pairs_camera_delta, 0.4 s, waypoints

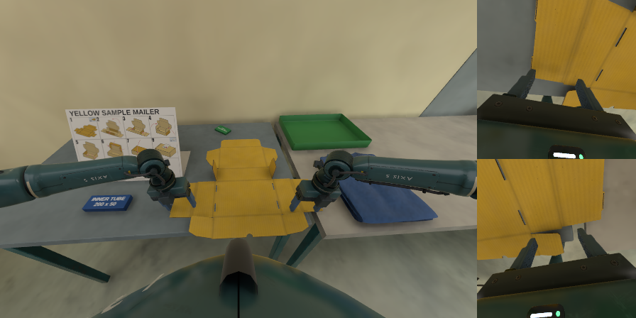R 228 168 548, -14 73 66, 99 7 14, 79. L -201 162 559, 13 72 68, 99 -14 -5, 79. Base. Head 0 43. Camera 543, 0 -73 -68

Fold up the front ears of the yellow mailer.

R: position x=-16 y=+24 z=+4 rotation rx=-0.4 ry=-1.8 rz=+2.4 | L: position x=+55 y=+41 z=-21 rotation rx=+0.2 ry=+2.7 rz=-3.0 | base forward=+0 left=+0 turn_left=+0.0
